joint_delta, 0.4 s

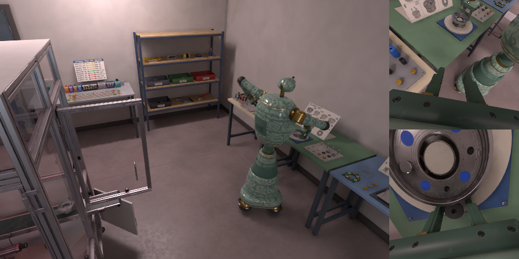R joints 72 15 -99 83 -136 88 -43, 433 -43 880, 0 0 -100, 100 1 0, 44. L joints 47 128 -93 115 -28 65 -144, 183 463 1079, 39 -66 -65, -86 -51 0, 40. Torso joints 420. Base. Camera -1528 -1557 2198, 35 80 -49, 92 -40 0

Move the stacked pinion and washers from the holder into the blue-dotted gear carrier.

R498558505544504479493471 L500499499497500502499500 B500500500
